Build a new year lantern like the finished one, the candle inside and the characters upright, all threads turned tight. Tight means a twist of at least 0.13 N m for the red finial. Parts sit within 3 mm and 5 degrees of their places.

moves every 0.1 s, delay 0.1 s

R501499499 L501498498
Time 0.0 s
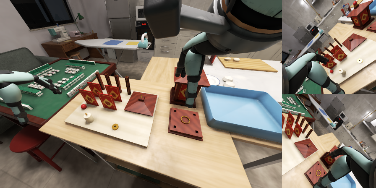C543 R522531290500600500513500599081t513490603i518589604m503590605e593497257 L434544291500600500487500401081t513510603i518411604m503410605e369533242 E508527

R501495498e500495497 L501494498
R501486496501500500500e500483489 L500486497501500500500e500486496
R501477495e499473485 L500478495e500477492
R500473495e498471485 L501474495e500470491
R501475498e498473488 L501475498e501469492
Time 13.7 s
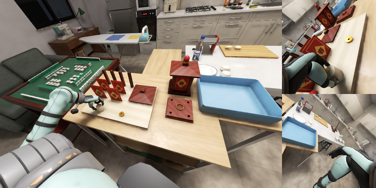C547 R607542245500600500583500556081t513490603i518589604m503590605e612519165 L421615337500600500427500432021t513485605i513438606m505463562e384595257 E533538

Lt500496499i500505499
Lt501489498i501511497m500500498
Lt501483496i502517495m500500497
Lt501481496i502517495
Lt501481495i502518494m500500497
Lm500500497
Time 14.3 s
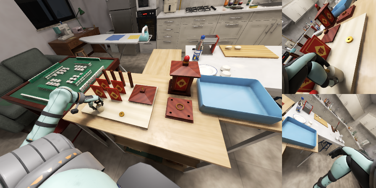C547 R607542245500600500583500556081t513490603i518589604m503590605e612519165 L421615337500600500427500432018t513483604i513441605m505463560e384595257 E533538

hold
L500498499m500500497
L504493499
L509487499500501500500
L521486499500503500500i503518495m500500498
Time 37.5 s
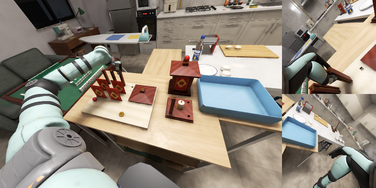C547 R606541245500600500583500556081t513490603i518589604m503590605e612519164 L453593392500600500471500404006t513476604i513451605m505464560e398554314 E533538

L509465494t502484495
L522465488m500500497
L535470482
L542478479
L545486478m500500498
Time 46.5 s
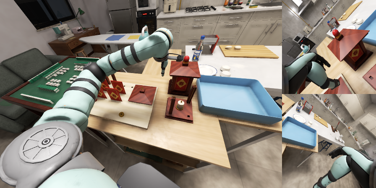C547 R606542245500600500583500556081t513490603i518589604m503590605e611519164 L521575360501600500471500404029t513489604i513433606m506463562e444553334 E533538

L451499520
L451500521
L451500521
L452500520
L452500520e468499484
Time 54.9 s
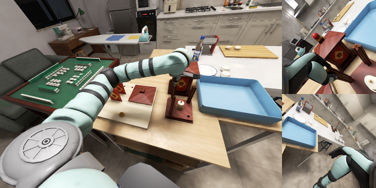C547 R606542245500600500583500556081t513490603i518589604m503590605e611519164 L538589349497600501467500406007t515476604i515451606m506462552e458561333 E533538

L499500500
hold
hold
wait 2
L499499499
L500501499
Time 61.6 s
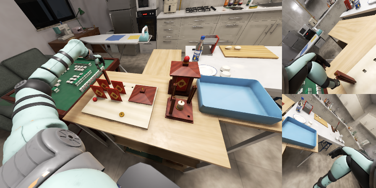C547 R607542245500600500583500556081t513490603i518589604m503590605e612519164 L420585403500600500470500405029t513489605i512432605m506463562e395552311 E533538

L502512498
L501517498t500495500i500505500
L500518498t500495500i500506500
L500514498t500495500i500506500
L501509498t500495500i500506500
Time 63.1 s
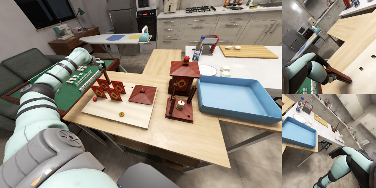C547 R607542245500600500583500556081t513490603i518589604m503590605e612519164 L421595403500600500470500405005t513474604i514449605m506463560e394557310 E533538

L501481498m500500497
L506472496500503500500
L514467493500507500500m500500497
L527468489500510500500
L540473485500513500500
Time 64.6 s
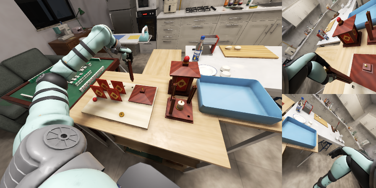C547 R607542245500600500583500556081t513490603i518589604m503590605e612519164 L478571380500600500422500437006t513474604i513449605m506462553e406552321 E533538

L546493473499513499500
L545493472499513499500e527508514
L543494470500514500500e528508513
L542494469500514500500e529505512
L541493468500513499500e530504511
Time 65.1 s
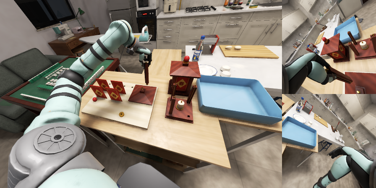C547 R606542245500600500583500556081t513490603i518589604m503590605e612519164 L503569365499600500409499459006t513474604i513449605m506462553e420555328 E533538

L541493466500513499500
L539494465500513499500
L538494464500513499500
L537494464500513500500
L536495463500514500500
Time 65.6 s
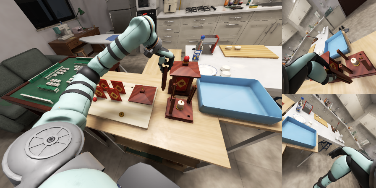C547 R606542245500600500583500556081t513490603i518589604m503590605e612519164 L525566346500600500401500483006t513474604i513449605m506462553e436556333 E533538

L537498462499514499500
L536502462499513499500e539508500
L535507463500513499500
L534514465500513499500
L529524470500513500500
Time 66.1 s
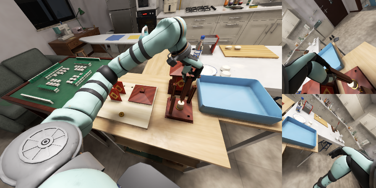C547 R606542245500600500583500556081t513490603i518589604m503590605e611519164 L546568325500600500400500509006t513474604i513449605m506462553e457557334 E533538

L522531476500512500500
L513532485500511499500
L505529493500509499500
L500521497e502520494
L499512499
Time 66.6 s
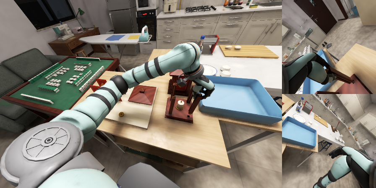C547 R606542245500600500583500556081t513490603i518589604m503590605e611519164 L555585316499600500404499529006t513474604i513449605m506462553e467569330 E533538

hold
hold
L498498500
hold
hold
hold
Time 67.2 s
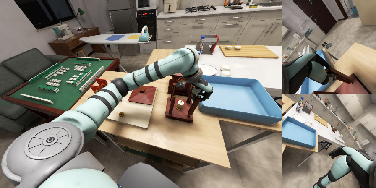C547 R606542245500600500583500556081t513490603i518589604m503590605e611519164 L555587316500600500404500529006t513474604i513449605m506462553e467572329 E533538

hold
hold
L498499500
L497499501
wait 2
L499498499
L499498499500501500500
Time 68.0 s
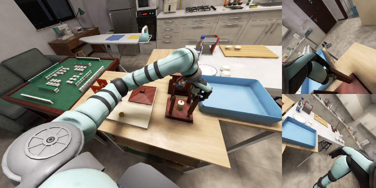C547 R606542245500600500583500556081t513490603i518589604m503590605e611519164 L554587316500600500404500529006t513474604i513449605m506462553e466572329 E533538

L500501499
L501503499
L500504499500501500500t503485495i502514495
L499504500
L499504500
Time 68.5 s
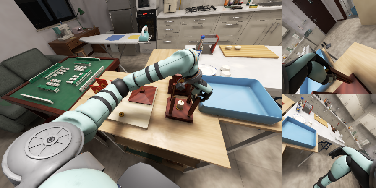C547 R606542245500600500583500556081t513490603i518589604m503590605e611519164 L555589316499600500405499530006t513474604i513449605m506462553e467573329 E533538

L499503499
L499503499
L498504500499500499500
L498505501
L499498500500500500500
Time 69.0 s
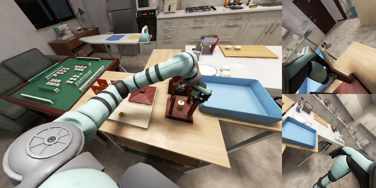C547 R606542245500600500583500556081t513490603i518589604m503590605e611519164 L555591316500600500405500531005t515473604i513449605m506462553e467575328 E533538

hold
Lt500486496
hold
hold
hold
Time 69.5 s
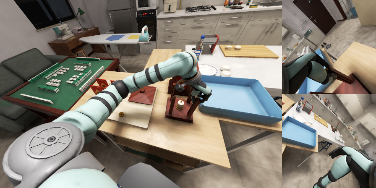C547 R606542245500600500583500556081t513490603i518589604m503590605e611519164 L555591316500600500405500531006t514473604i513449605m506462553e466574328 E533538

L499497500
L499495500
L499495500
L499496499
hold
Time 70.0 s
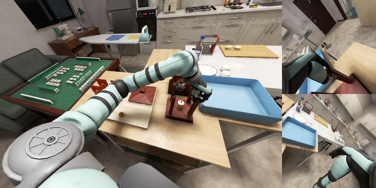C547 R606542245500600500583500556081t513490603i518589604m503590605e611519164 L555590316500600500405500531006t514474605i513449605m506462553e467574328 E533538

Lt500485495i503515495
hold
hold
hold
L498499500500502500500
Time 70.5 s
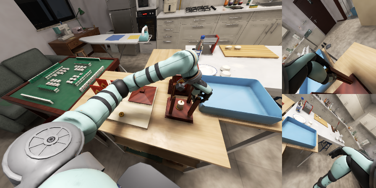C547 R606542245500600500583500556081t513490603i518589604m503590605e611519164 L555589316500600500405500531006t513473605i515449606m506462553e467573328 E533538

L498499500500505500500
L499500500500505500500
L499501499500503500500
L499503499
L498503499
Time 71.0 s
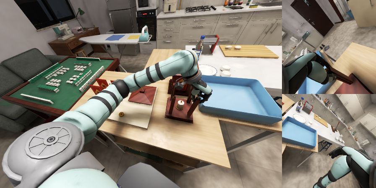C547 R606542245500600500583500556081t513490603i518589604m503590605e611519164 L555590316500600499407500536006t513473605i515449606m506462553e467574328 E533538

L498503500
L499498500
hold
hold
hold
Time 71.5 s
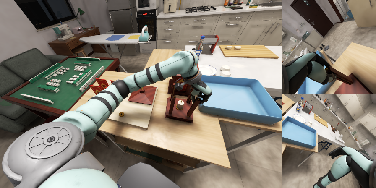C547 R606542245500600500583500556081t513490603i518589604m503590605e611519164 L555591316500600499407500537005t513473604i515449606m506462553e467574328 E533538

Lt503486496i501516494
hold
hold
L499497499
L499495499
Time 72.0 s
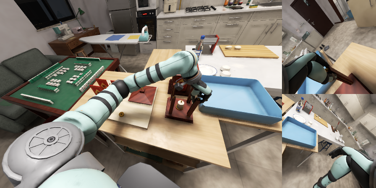C547 R606542245500600500583500556081t513490603i518589604m503590605e611519164 L555590316500600500407500537006t514474605i513449605m506462552e467574328 E533538

hold
L499497500
hold
hold
L498498499
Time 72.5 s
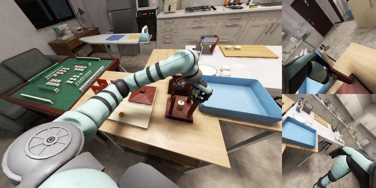C547 R606542245500600500583500556081t513490603i518589604m503590605e611519164 L555589316500600500407500537006t514474605i513449605m506462552e467573328 E533538

hold
Lt500485495
hold
hold
L499499500
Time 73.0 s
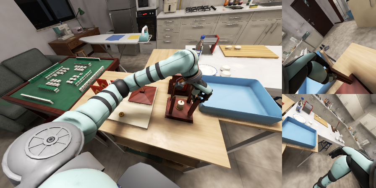C547 R606542245500600500583500556081t513490603i518589604m503590605e611519164 L555589316500600500407500537006t514474605i513449605m506462552e467573328 E533538

L499501500
L499503499
L499503499
L499503500
L498504500500499499500
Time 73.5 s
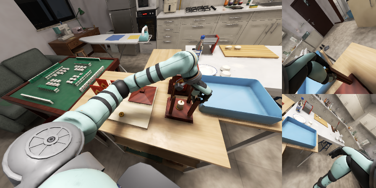C547 R606542245500600500583500556081t513490603i518589604m503590605e611519164 L555591316500600499407500536006t513474605i513449605m506462552e467574328 E533538

L499498499500500500500
hold
hold
hold
hold
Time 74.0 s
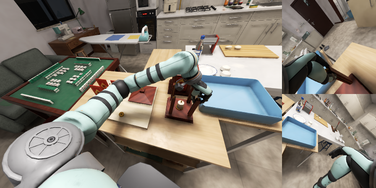C547 R606542245500600500583500556081t513490603i518589604m503590605e611519164 L556591316500600499407500536006t513473605i513449605m506462552e467574328 E533538

hold
L499496500
L499495500
L499495500500499500500
hold
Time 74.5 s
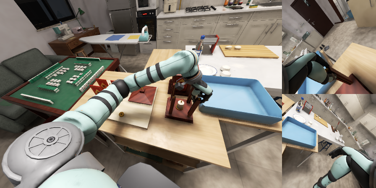C547 R606542245500600500583500556081t513490603i518589604m503590605e611519164 L556590316500600499407500536006t513473605i513449605m506462552e468573328 E533538

hold
hold
L499498499
hold
hold
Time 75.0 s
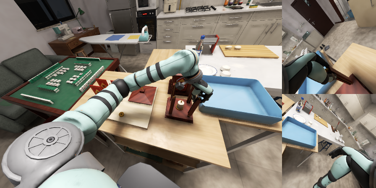C547 R606542245500600500583500556081t513490603i518589604m503590605e611519164 L556589316500600499407500536006t513473605i513449605m506462552e468573328 E533538

hold
L499500499500499500500
L500501499500498500500
L500503500
L500504500
L499504500500500499500
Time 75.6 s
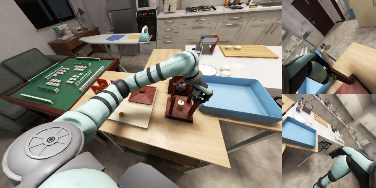C547 R606542245500600500583500556081t513490603i518589604m503590605e611519164 L556591316500600499406500534006t513473605i513449605m506462552e468574328 E533538

L497503500
L497503501499499499500
L497503501498500498500
L497504501
L497503501499500499500
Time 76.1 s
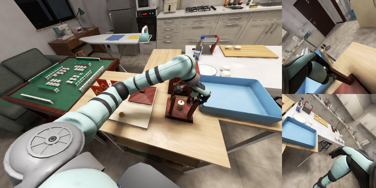C547 R606542245500600500583500556081t513490603i518589604m503590605e611519164 L556594316502600498406503534006t513473605i513449605m506462552e466576328 E533538

L498501501
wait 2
Lt500489497i502512496
Lt500496499i501504499
Lt500501500i500499500
L499497499t500501500i500499500
L499492499t500502500i499498500
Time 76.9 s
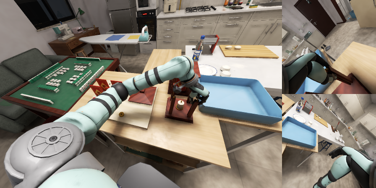C547 R606542245500600500583500556081t513490603i518589604m503590605e611519164 L555594317502600497406503534008t513475605i513448606m506462552e465578327 E533538

L498486500t500502500i500498500
L498476500t500505500i500494500m500500501
L499468499t500510500i500490500m500501505
L499460499i500490500
L499453500m499500505
